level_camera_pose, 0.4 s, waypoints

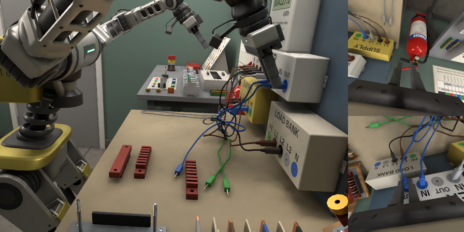R 226 107 579, 47 88 -2, 3 1 100, 12. L 128 67 1096, 64 77 -2, 4 0 100, 21. Base. Camera 334, 1 32 95, 100 -4 0
R556527395547588498503501600012 L532517524564577498504500600021 B500500500

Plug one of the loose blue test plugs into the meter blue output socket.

R560527395548588498503500600000
